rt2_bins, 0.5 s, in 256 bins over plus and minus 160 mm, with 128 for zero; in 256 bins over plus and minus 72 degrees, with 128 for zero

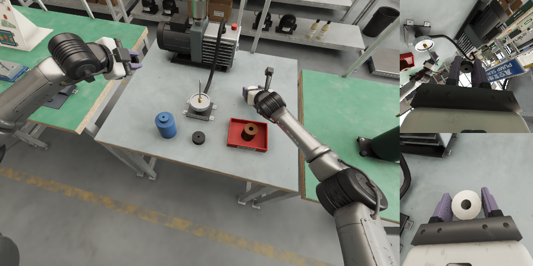R 775 -80 49, 79 32 -52, 38 -93 0, 58. L 601 323 261, 76 -23 -60, 64 42 65, 24. Camera 222 16 621, 45 12 -88, 25 -97 0

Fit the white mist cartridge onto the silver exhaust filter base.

0 127 128 141 128 128 128 126 128 128 128 128 128 128 255
